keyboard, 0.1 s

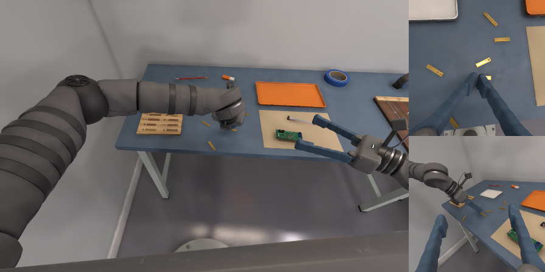R 300 430 326, -75 18 63, 66 14 74, 124. L 95 581 470, 13 90 42, 96 0 -29, 0. Camera 617, 0 81 59, 100 0 0

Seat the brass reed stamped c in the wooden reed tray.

L> d10 f4 w4 i1
